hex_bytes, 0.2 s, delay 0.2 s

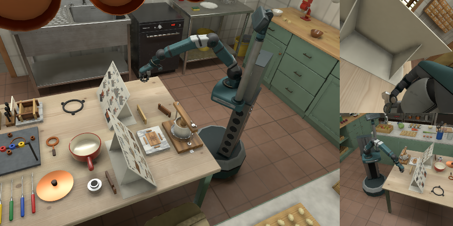R -102 1042 1466, -1 100 1, -99 -1 -10, 7, tips 16 32 124, 16 63 125, 6 45 63. Base. Camera 1201, 6 68 73, 100 -8 0

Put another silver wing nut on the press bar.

9E26E373B7FB80274DFFF800800800800800800800800800800800800
